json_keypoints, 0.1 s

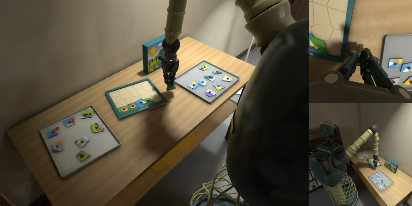R 489 -504 80, -1 0 -100, -75 -66 1, 11. Base. Camera 307 462 859, 19 -69 -69, -96 -27 0
{"arm": {"points": [489.4, -504.1, 199.5, 500.1, -494.1, 79.4, 477.0, -514.5, 79.6]}, "base": [0.0, 0.0, 0.000]}

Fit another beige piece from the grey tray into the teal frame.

{"arm": {"points": [499.8, -487.6, 197.7, 508.7, -483.5, 77.6, 490.3, -491.4, 77.7]}, "base": [0.3, 0.0, 0.000]}
